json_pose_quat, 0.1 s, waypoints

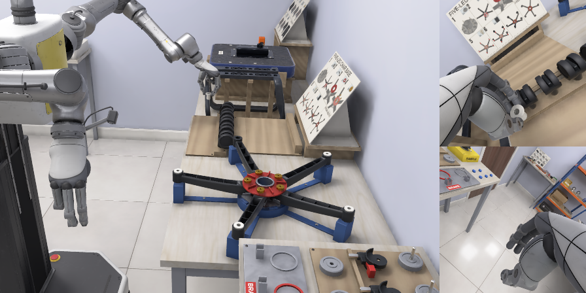R 364 -578 1094, 0 0 -100, 17 -99 0, 38, tips 14 24 134, 26 77 136, 7 78 135, -11 44 71. L 580 535 949, -2 -1 -100, -100 0 2, 17, tips 16 -33 134, 26 -67 135, 7 -65 135, -11 -46 61. Base. Camera 640 -1289 1620, 0 89 -46, 100 2 4
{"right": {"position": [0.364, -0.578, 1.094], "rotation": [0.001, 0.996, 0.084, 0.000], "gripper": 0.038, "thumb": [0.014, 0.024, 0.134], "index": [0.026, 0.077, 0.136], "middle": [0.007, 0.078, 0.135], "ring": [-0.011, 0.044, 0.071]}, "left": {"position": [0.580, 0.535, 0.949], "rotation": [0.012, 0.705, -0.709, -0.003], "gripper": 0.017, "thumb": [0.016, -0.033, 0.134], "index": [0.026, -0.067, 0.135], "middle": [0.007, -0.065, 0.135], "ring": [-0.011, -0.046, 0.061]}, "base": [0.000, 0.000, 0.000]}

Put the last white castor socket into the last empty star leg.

{"right": {"position": [0.365, -0.579, 1.093], "rotation": [0.001, 0.996, 0.086, -0.001], "thumb": [0.014, 0.023, 0.134], "middle": [0.007, 0.079, 0.135]}, "left": {"position": [0.592, 0.506, 0.948], "rotation": [0.003, 0.705, -0.710, 0.001], "gripper": 0.003, "thumb": [0.018, -0.054, 0.126], "index": [0.024, -0.054, 0.130], "middle": [0.006, -0.054, 0.130]}}
